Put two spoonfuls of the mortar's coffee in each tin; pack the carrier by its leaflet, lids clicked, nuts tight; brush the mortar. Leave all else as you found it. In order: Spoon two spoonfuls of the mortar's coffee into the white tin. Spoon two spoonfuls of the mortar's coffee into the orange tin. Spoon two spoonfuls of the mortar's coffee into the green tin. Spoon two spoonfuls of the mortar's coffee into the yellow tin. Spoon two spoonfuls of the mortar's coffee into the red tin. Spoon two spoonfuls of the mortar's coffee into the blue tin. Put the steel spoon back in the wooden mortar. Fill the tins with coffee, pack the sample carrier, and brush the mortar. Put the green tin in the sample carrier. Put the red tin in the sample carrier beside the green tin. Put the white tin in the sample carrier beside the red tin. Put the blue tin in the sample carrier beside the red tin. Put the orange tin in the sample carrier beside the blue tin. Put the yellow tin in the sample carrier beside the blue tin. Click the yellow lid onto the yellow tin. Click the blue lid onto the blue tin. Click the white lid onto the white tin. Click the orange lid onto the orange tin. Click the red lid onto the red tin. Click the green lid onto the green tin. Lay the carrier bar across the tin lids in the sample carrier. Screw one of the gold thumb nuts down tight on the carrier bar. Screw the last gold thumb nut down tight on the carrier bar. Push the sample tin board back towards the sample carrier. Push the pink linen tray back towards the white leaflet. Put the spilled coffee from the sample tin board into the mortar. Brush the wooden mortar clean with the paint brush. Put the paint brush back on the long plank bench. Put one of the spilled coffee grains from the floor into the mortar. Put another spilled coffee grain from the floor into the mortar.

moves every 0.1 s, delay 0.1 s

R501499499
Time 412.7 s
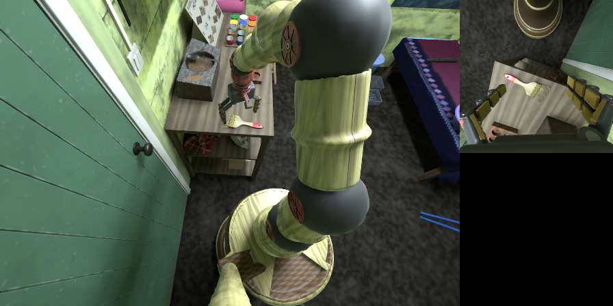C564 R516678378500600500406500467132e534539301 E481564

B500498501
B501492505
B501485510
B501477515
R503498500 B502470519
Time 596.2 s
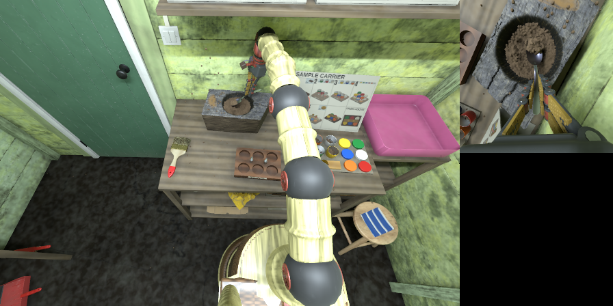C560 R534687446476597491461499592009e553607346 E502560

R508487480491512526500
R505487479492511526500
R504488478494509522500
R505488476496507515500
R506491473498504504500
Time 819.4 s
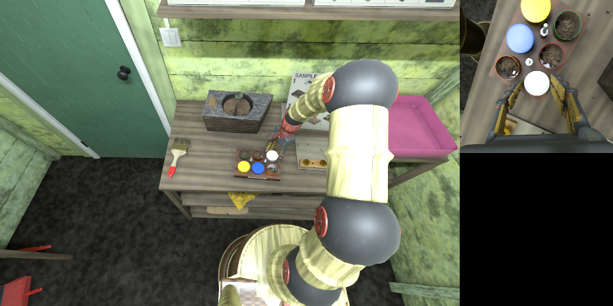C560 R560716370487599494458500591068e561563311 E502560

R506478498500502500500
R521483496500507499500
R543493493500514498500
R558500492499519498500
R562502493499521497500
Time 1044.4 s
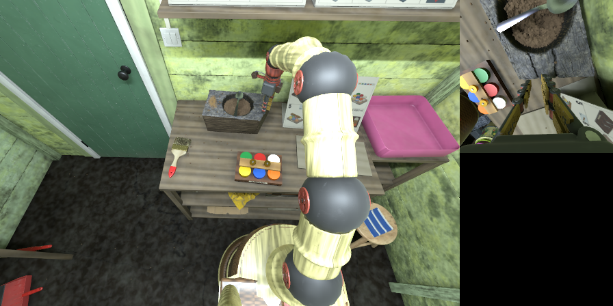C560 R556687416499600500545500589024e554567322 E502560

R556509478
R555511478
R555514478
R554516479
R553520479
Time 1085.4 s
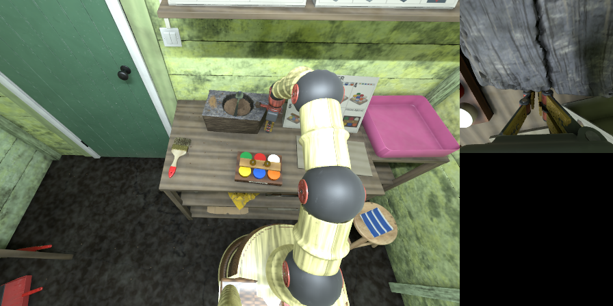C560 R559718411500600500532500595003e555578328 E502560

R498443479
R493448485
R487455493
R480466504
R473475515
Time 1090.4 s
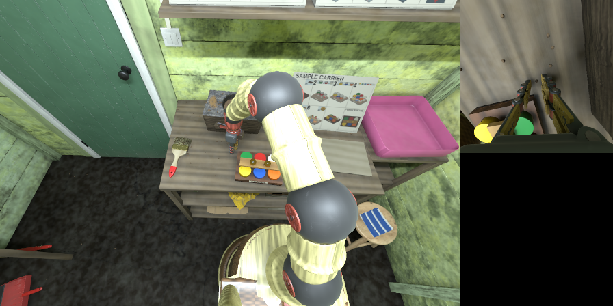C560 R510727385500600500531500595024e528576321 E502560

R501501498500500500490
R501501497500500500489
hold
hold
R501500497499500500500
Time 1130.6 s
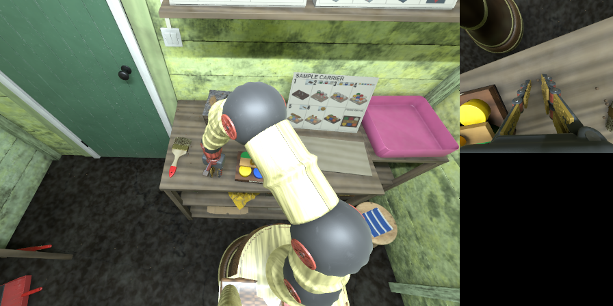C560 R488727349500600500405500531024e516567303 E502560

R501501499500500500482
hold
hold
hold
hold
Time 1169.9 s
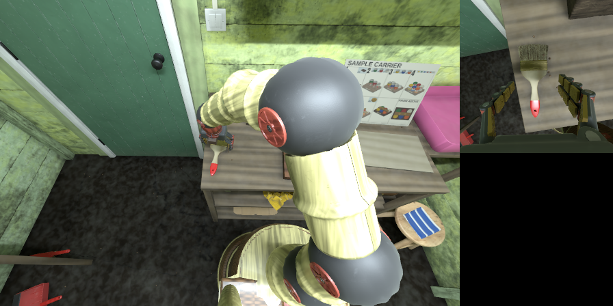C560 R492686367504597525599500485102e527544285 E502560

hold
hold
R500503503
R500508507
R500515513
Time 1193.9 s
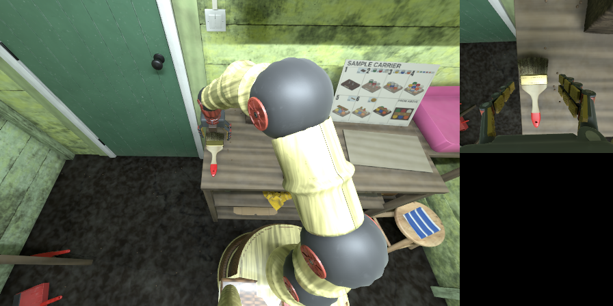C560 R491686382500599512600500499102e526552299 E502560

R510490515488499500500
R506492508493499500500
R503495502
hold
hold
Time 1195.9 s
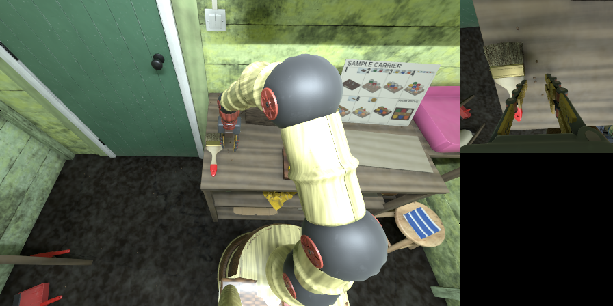C560 R505697372500600500600500495033e531554301 E502560

hold
hold
hold
R501503498
R500509498
R500513498
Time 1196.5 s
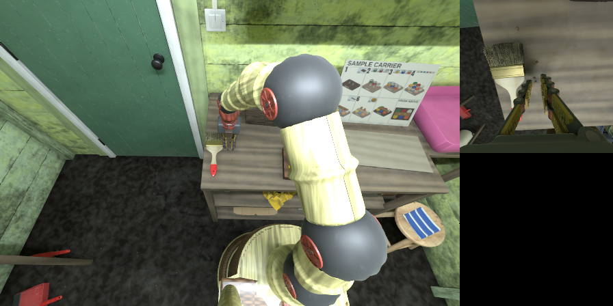C560 R505698372500600500600500495021e530555302 E502560

R500514498
R500513498
R500511498
R500505498
Re496501509
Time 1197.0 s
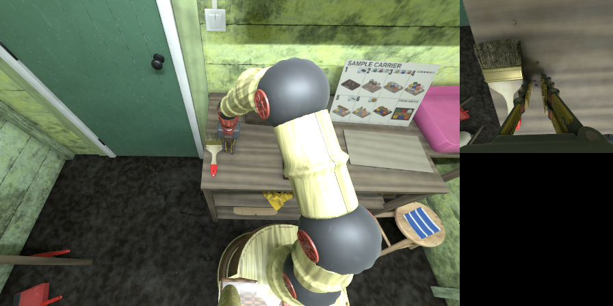C560 R504705371500600500600500495021e529558304 E502560

R501501498
hold
hold
R501499498
R501496498
hold
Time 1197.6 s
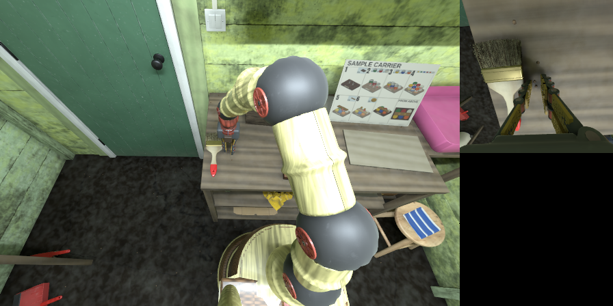C560 R504705371500600500600500495021e529557305 E502560

R501497498
R501500498
R501502499
hold
hold
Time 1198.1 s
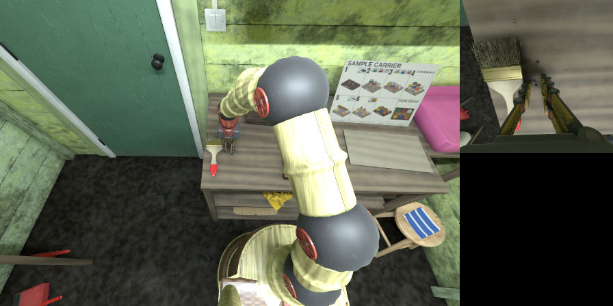C560 R504705371500600500600500495020e529557305 E502560

R501501499500500500486
hold
hold
hold
hold
R500500499
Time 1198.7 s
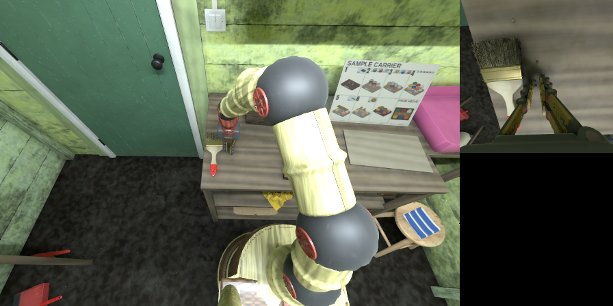C560 R504706371500600500600500495005e529558305 E502560

hold
hold
R501498499
R501492499
R502483500
R509473507500504500500
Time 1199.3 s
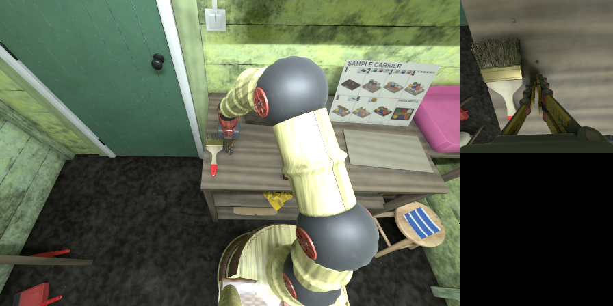C560 R505704371500600500600500495003e530556303 E502560

R518466516500509500500
R526463525500513500500
R531462530500515500500
R533462532499516500500
R533463532500516500500
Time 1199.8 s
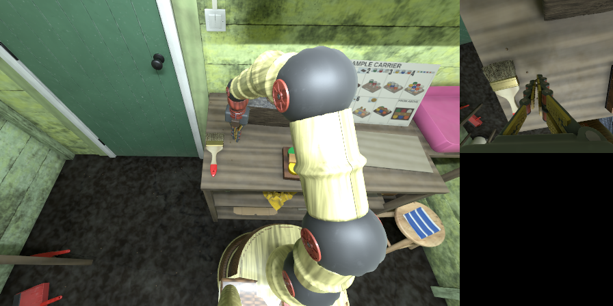C560 R515688381500600500597500477003e536552302 E502560

R534465533500516500500
R535469533500517499500
R537473535500518499500
R538478536500519499500
R539483538500520499500
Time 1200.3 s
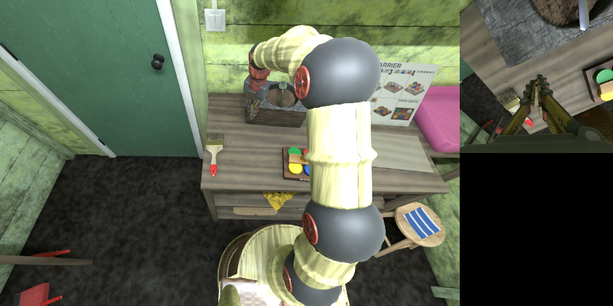C560 R535669401500600499583500444003e546553309 E502560

R540486539501520500500
R541489540501520500500
R540491537500519499500
R527498525500513499500
R513504512501507499500
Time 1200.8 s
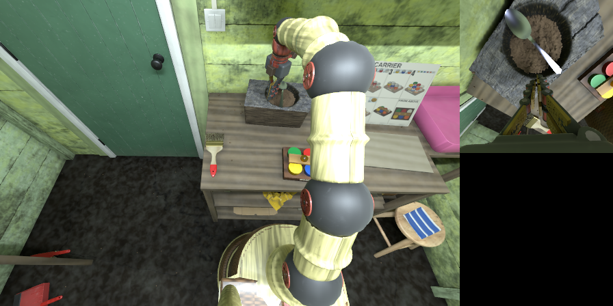C560 R556664422500600499557499418003e554563322 E502560

R504503502
hold
hold
hold
R501500500
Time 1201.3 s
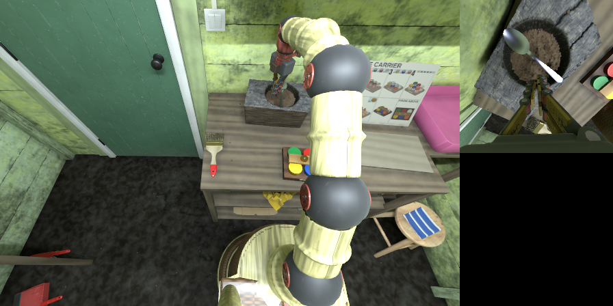C560 R558665424500600499554499416003e554564323 E502560

hold
R501498499500500501521
R501498498
hold
hold
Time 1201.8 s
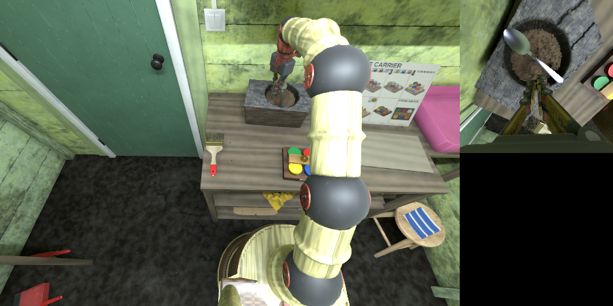C560 R558665424500600499554500416006e554564323 E502560

hold
hold
hold
hold
R500495498
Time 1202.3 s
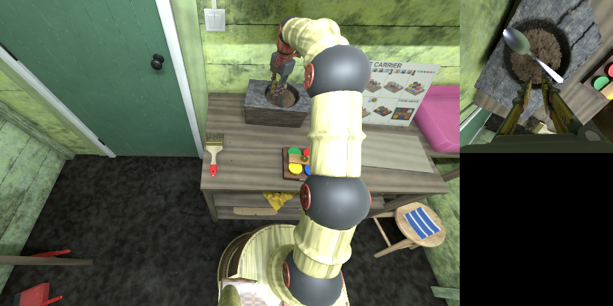C560 R558665424500600499554500416024e555564323 E502560

R499489498500499500500
R489489489501494500500
R472498474501487500500
R460507464500482500500
R456511461500480500500
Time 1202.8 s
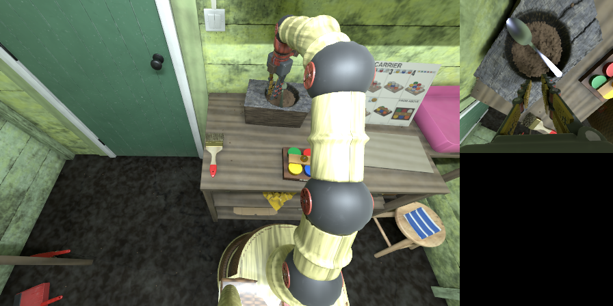C560 R549664416500600500565500424024e549558315 E502560

R457515463500480500500
R460519465499481500500
R463525467499482500500
R465530468500483501500
R466534469500484501500
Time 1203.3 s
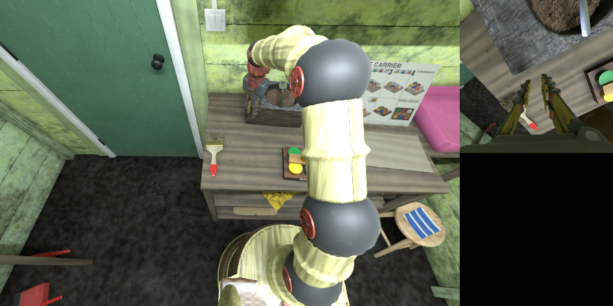C560 R527676398501600500588499452024e540553307 E502560

R467537470500485501500
R467539470499485501500
R468538470499485501500
R475533477500488501500
R488525487500494501500
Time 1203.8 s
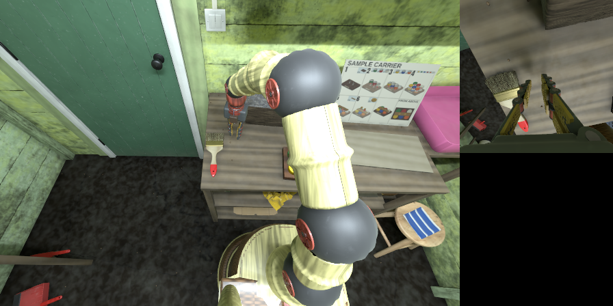C560 R509697383501600499598499479024e531558308 E502560

R497518495500498501500
R501514498
R501508500
R501502500
hold
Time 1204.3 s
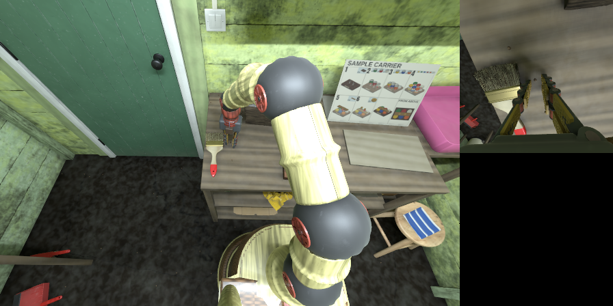C560 R507705381500600499599500483024e530561310 E502560

hold
R501499499
R501497499
R501496500
R501497501
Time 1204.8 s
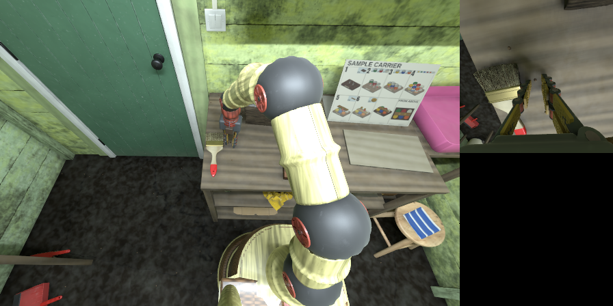C560 R507705381500600499599500483024e530561310 E502560

R501500501
R501502500
hold
R501501499
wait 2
R501501499500500500490
R501501499500500500490
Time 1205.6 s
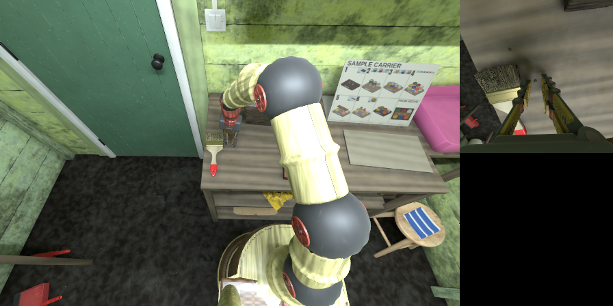C560 R507705382500600500599500483024e530562311 E502560

R501501499500500500490
hold
hold
hold
R501501499500500501488
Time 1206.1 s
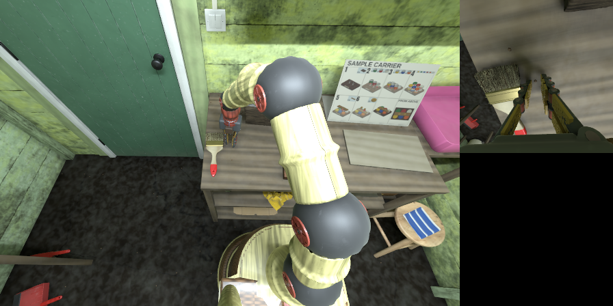C560 R507705382500600500598500483014e530562311 E502560

hold
R501500499500500500500
hold
R500494499
R500486499
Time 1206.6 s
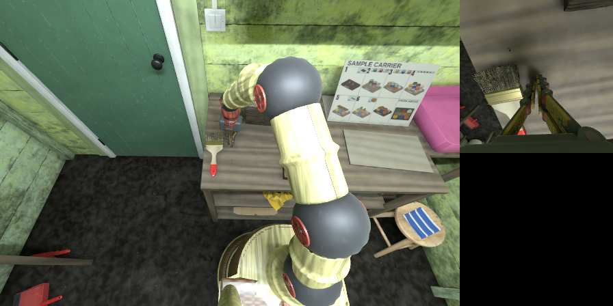C560 R507706382500600500598500483002e530561311 E502560

R508476502500503500500
R522466508500509500500
R535461514500515501500
R542460517500519500500
R545459520500520500500
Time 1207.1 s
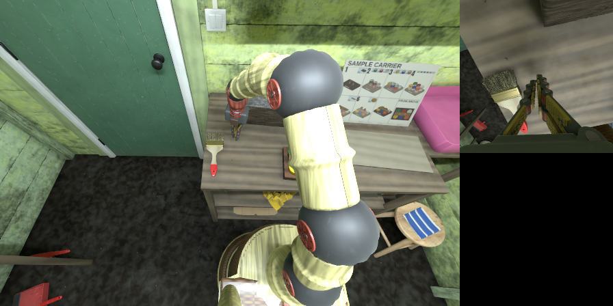C560 R515693385500600500595500470002e536555307 E502560

R546459520499521500500
R545460521499521499500
R544463523500520499500
R541468530500518499500
R538475538500517499500
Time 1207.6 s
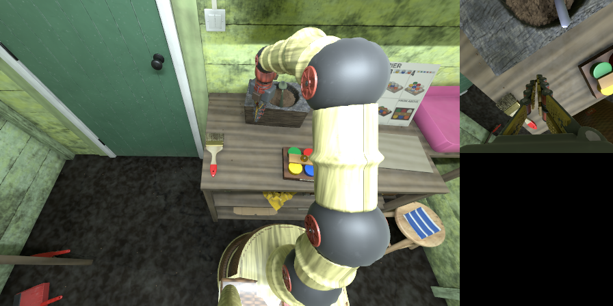C560 R541670398499600500575501434002e549551306 E502560

R534483545500515499500
R531489551500514499500
R524496545500511499500
R515504529501507500500
R507505512
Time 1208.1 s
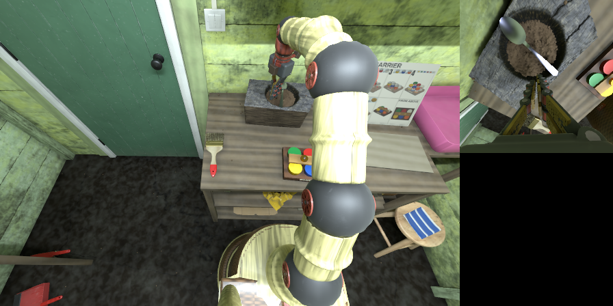C560 R556664420500600498557499418002e554562320 E502560

R503501502
R500499499501500499500
hold
hold
R501499499500500500522
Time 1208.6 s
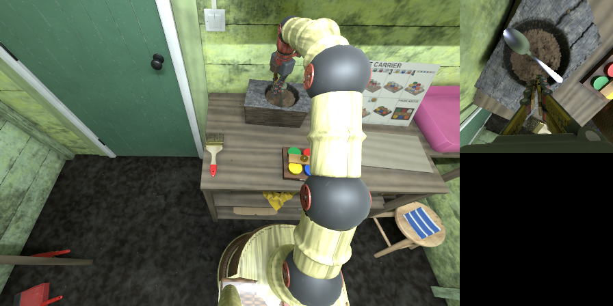C560 R558665424500600500554500416002e554564323 E502560

hold
hold
hold
hold
hold
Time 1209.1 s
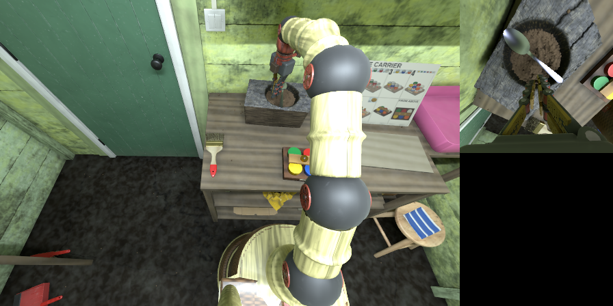C560 R558665424500600500554499416009e554564323 E502560

hold
hold
R501497499
R500491498
R496488492500499500500
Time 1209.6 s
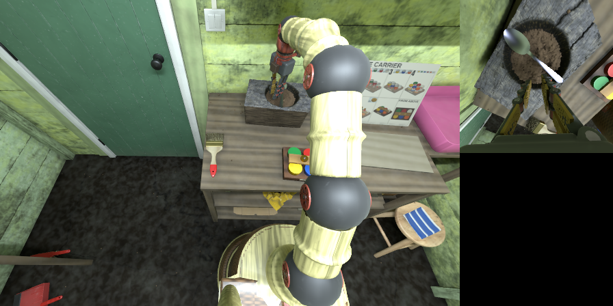C560 R558665424500600499554499416024e554564323 E502560

R483494476500497500500
R471503460500496500500
R466510453500496500500
R467514453500495500500
R468521456500495501500
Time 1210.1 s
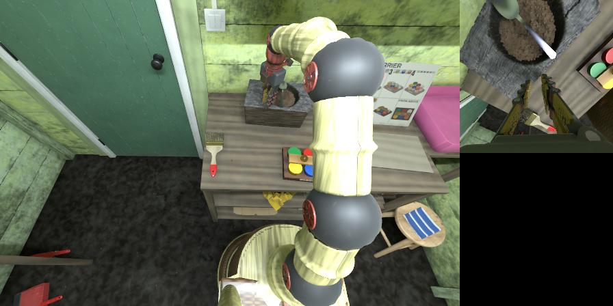C560 R543667405501600500560500420024e548553309 E502560

R469525458499496501500
R470527458499496501500
R470526458499495500500
R470526457500495500500
R470526457500496501500
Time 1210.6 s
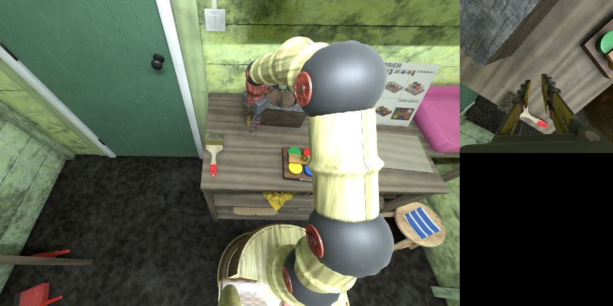C560 R526683382501600500567500426024e541549299 E502560

R470526457499496501500
R470526458499496501500
R470527458500496501500
R473526461500496501500
R483521475
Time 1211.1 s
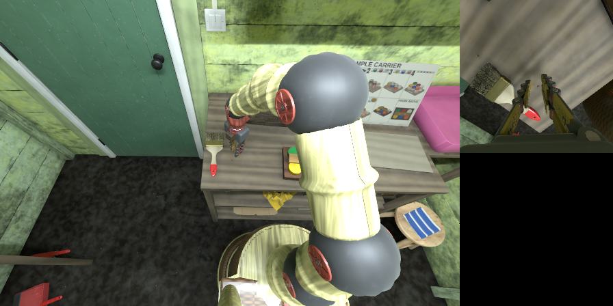C560 R509698360501600500573500431024e533550294 E502560

R494518490499499501500
R500515498
R501511499
R501504499
hold
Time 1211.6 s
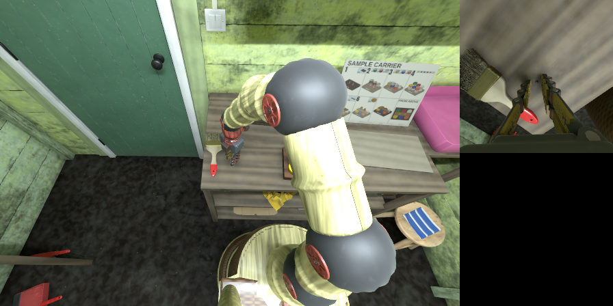C560 R507705358500600500573500432024e531553297 E502560

hold
R500498499500500500500
R500496499
R500496498
R500497497
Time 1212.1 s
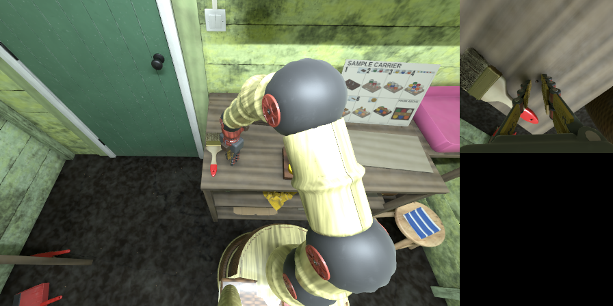C560 R507705358500600500573500432024e531553297 E502560

R500500498
R501502499
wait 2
R501500499500500500490
R501500499500500500490
R501500499500500500490
